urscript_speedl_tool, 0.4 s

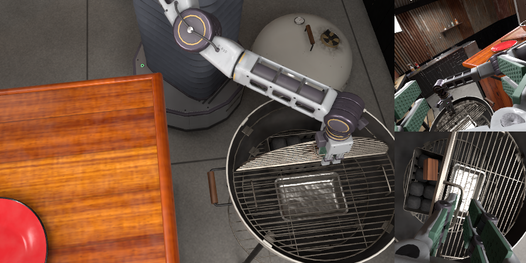R 360 1029 388, 14 99 -7, 10 -8 -99, 22. L 250 612 855, -33 7 -94, -93 15 34, 112. Camera 1927, -1 91 41, 100 1 0

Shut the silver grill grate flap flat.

speedl(in_tool([0.002, 0.000, 0.041, 0.01, 0.02, 0.00]), a=5) # right
rq_move(205) # right
speedl(in_tool([0.000, 0.000, 0.000, 0.00, 0.00, 0.00]), a=5) # left
rq_move(0) # left
